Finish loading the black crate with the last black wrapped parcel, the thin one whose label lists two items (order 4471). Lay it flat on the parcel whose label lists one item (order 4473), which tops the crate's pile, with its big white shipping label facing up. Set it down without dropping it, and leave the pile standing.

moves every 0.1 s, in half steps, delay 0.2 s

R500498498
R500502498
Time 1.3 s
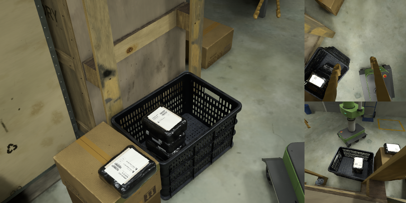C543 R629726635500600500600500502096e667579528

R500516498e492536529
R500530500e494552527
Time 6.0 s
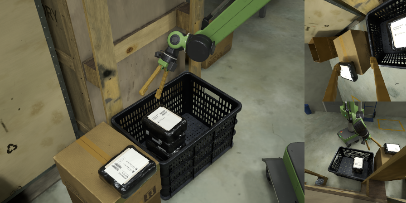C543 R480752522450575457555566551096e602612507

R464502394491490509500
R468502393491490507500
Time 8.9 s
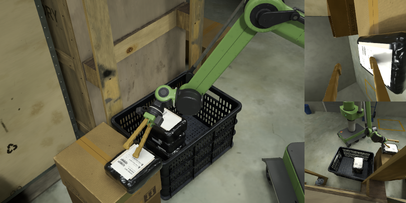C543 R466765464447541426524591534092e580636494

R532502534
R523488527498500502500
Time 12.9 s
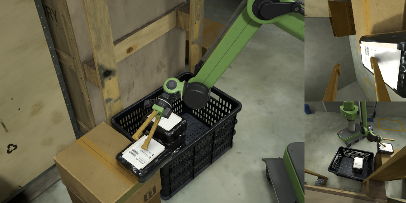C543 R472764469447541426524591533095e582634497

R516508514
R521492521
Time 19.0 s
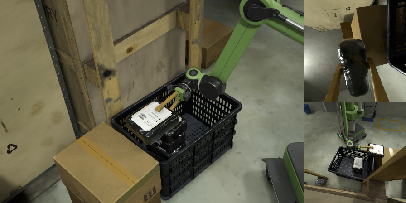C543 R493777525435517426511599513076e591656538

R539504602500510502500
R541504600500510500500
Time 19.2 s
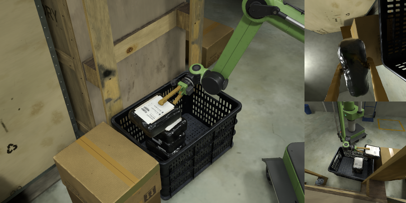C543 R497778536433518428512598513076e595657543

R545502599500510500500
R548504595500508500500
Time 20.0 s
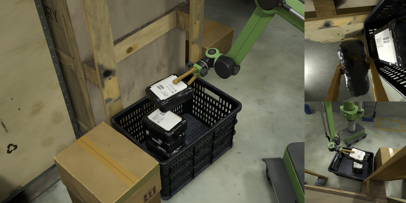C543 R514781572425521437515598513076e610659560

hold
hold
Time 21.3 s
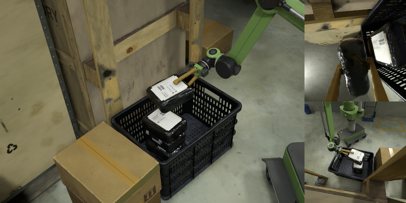C543 R513788572425529441523596517076e609660559

R488562496512508487500
R493548495507506493500
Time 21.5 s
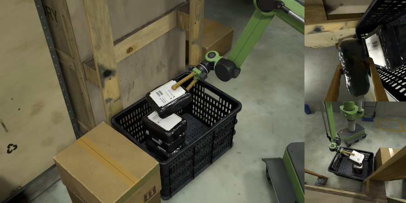C543 R511796572425536445529593521076e607663558

R496534497502502498507
R500522500
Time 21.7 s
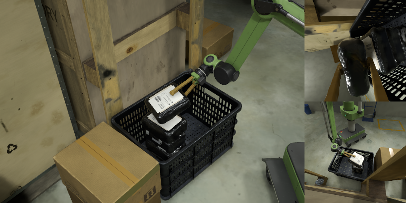C543 R510801572425541448533591524076e605665557

R500520500500500500510
R502524500502500498503
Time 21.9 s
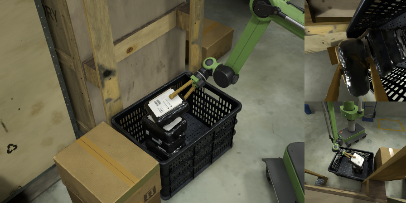C543 R510805572425542448534591524076e605668558

R502526500502500498505
R504526501
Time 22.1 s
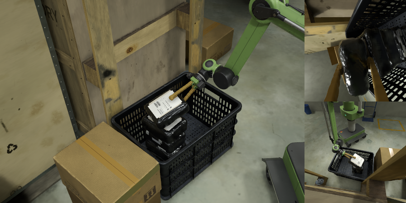C543 R510808572425542448534591524086e604670558

R504524501502500500513
R502518500
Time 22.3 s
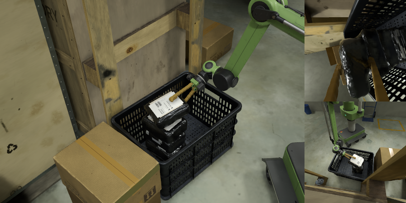C543 R510811572425542448534591524083e604673558

R500510500
R500504500
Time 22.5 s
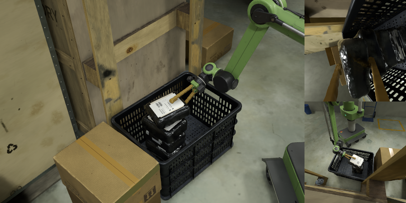C543 R510813572425542448534591524093e604675559

hold
hold
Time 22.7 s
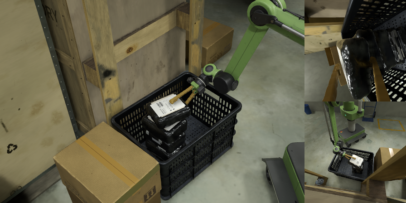C543 R510815572425542448534591524094e604676559

R506496503
R515494508
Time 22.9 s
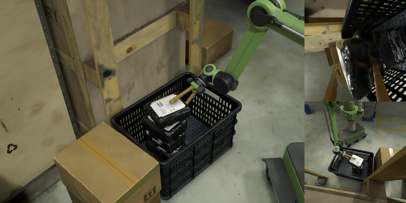C543 R510815572425542448534591524094e604676559

R528488518
R539482527
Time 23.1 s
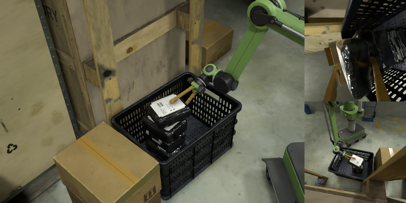C543 R512814573425542449534591524094e605676559

R546470532
R548454533
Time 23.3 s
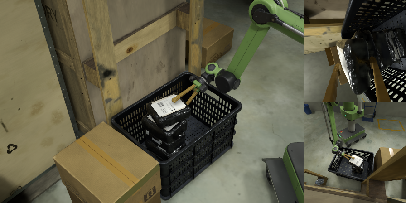C543 R517812577425542449534591524094e607674561

R544430530
R541410528
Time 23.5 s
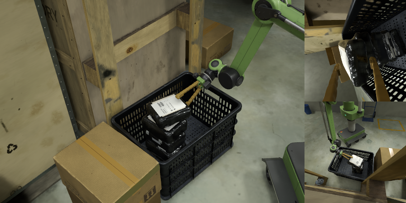C543 R521808579425542449534591524094e611669563

R530396520
R520394515
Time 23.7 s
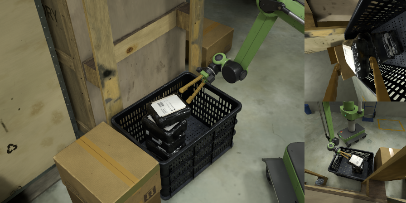C543 R526796583425542449535591524094e615660564

R511412508
R508436503
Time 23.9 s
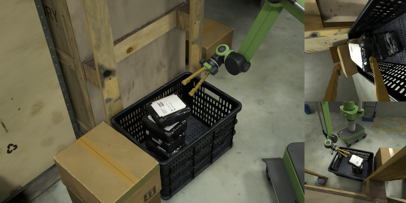C543 R528788584425543449535590525094e618650562

R502466500
hold
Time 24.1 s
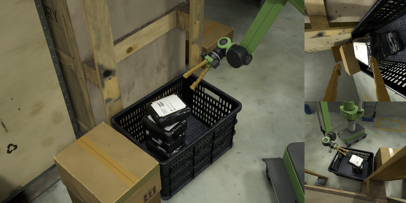C543 R529781584426543449535590525094e620644561

R500498500
hold
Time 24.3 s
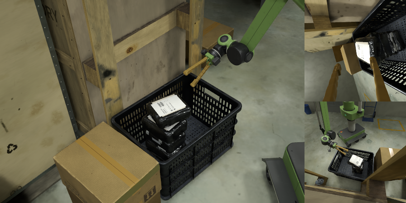C543 R529779585425543449535591525094e621643561

hold
hold
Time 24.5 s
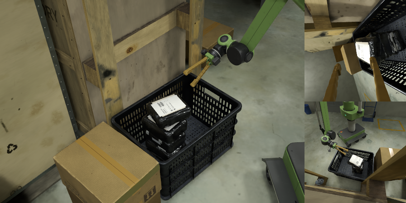C543 R529779585425542449534591524094e621643561

hold
hold
R500500500
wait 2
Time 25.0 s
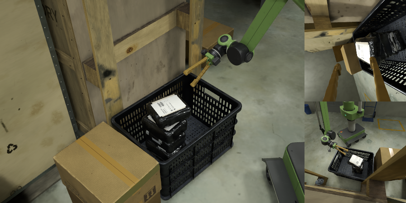C543 R529780585425542449534591524094e621643561

hold
R494512499500496498500
R488528500503492496500
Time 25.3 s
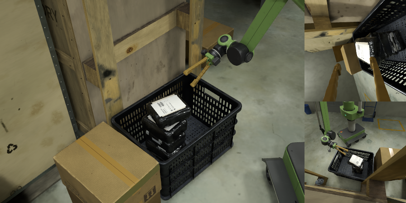C543 R529780585425542449534591524094e621643561

R480548501504488497500
R473560503505484495500
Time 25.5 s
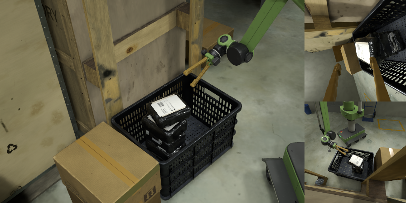C543 R528782585427543447535590525094e619646561

R471566504505480495500
R473562503505482495500
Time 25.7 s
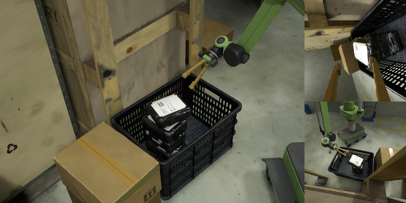C543 R526787585430545444535589528094e617653562

R474552499505486495500
R475538491504490497500
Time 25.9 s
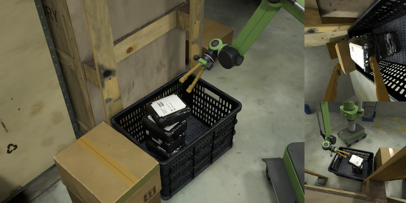C543 R523794586435547440534588532094e614660563

R476520483
R479506479502498498500
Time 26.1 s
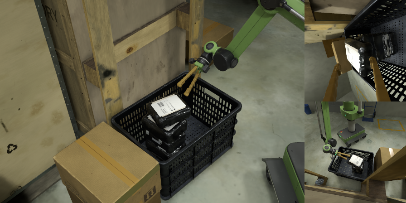C543 R520800586439549437534587535094e611665563

R479496477
R477498477
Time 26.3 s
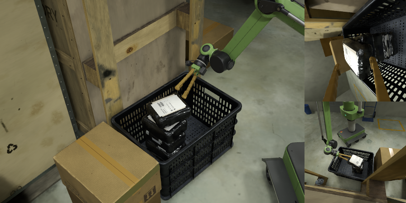C543 R517802584440549437534587536094e610666561

R475498475
R477498475
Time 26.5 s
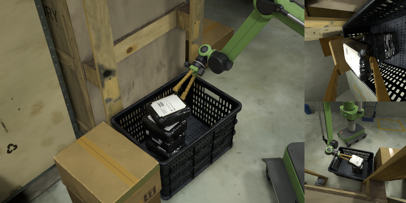C543 R515801582441550437534586537094e608665560

R479498477
R484498482
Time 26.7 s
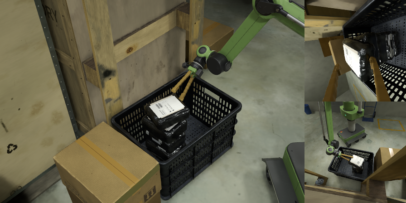C543 R513801579441551437534586537094e607665559

R499492496
R511482511
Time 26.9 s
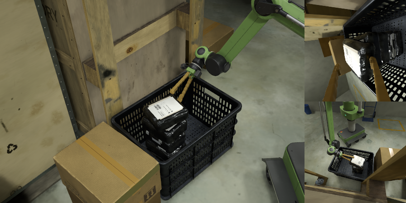C543 R511801577441551437535586537094e606665558

R516452518
R518422517
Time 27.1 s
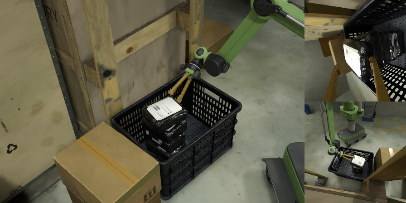C543 R511800577441551437534586537094e607664558

R523406521
R530408532
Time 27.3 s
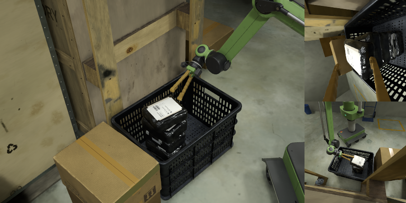C543 R513795579441550437534586537094e609657558

R540416546
R549424553
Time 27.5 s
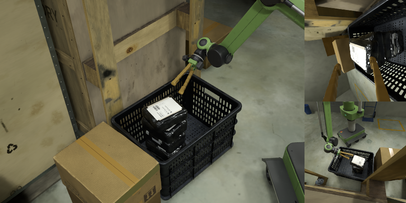C543 R516785582441550437534586537094e613649557

R544440546
R532458533
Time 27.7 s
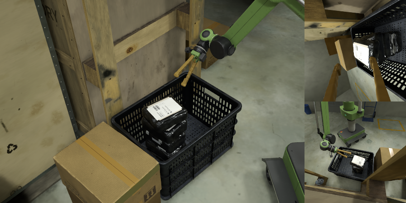C543 R521776587441550437534586537094e618643558

R516478516
R505492505
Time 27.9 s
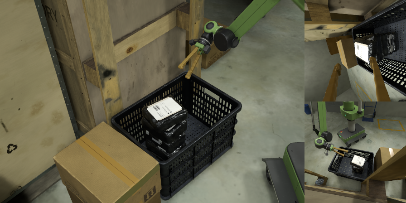C543 R525770592441550437534586537094e621640559

hold
hold
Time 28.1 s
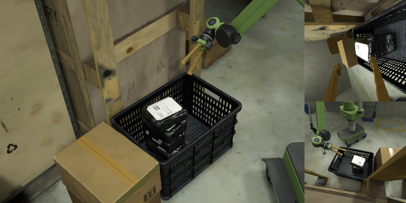C543 R527769593441550437534586537094e621639559

hold
hold
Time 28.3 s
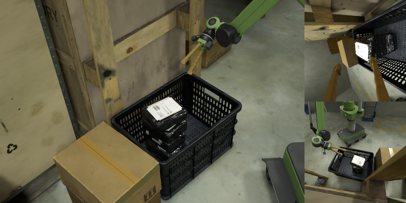C543 R527769593441550437534587537094e621640559

hold
hold
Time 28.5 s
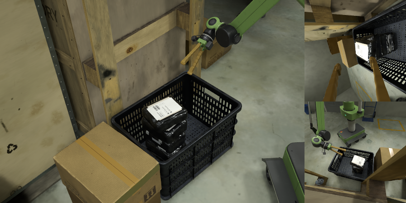C543 R527769593441550437534587537094e621640559

hold
hold
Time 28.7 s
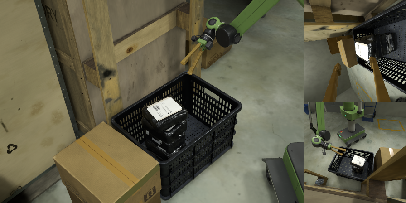C543 R527769593441550437534587537094e621640559

hold
hold
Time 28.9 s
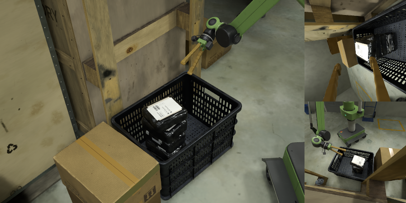C543 R527769593441550437534587537094e621640559

hold
hold
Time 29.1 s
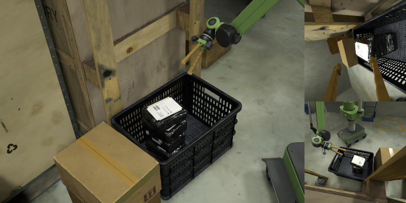C543 R527769593441550437534587537094e621640559

done
